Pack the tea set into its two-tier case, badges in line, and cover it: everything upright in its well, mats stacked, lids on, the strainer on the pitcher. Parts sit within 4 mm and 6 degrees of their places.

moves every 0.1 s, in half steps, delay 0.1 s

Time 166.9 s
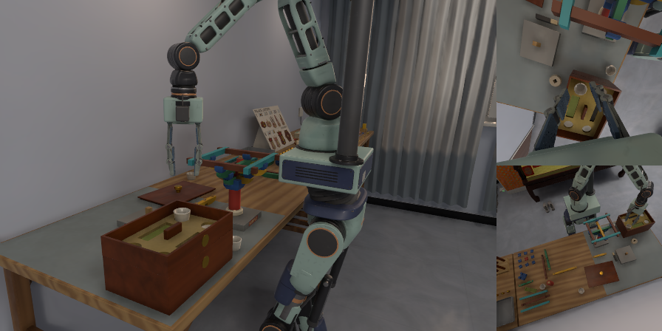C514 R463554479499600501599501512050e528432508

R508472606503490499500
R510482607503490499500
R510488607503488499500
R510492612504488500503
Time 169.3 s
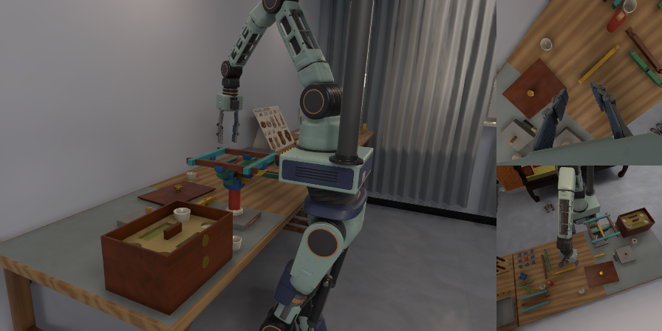C514 R483565620494600507581501558057e526442557

R527526604504490502500
R527528604504490502500
R526528602504490502500
R528530603504490502500
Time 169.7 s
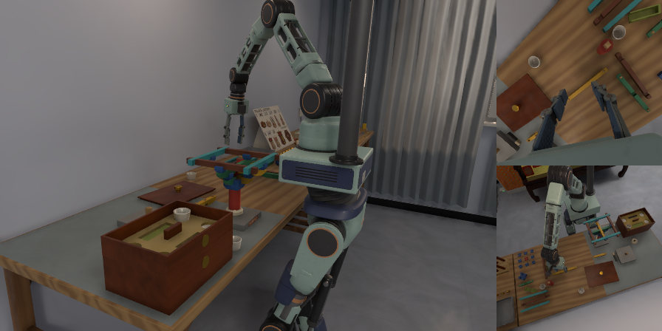C514 R489571643493599508577501564059e527452572

R526530602504490502500
R528532603504490502500
R528534603504490502500
R529536601504490502500
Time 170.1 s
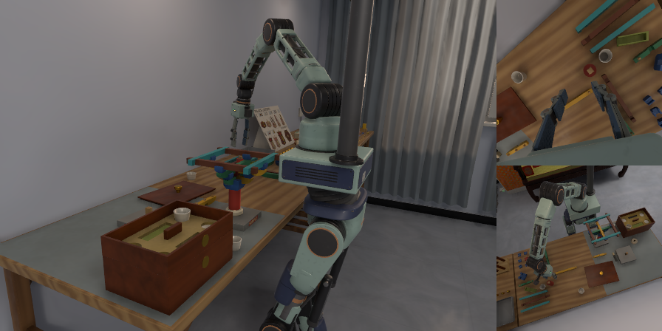C514 R494577662491599508572500569059e530467587

R527534595504490502500
R524534587504492502500
R520534572504492502500
R513534551
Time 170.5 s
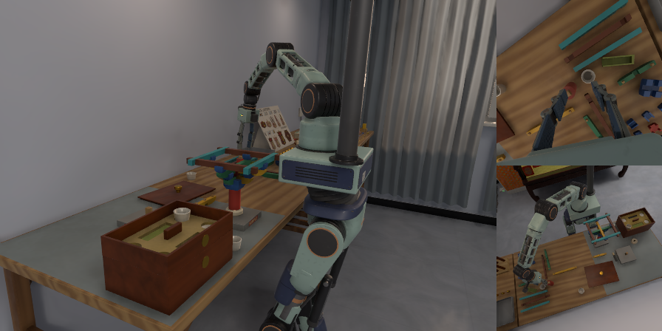C514 R500584682490599509567500574059e533486599

R506534525
R499526506502500501500
R498514499
hold
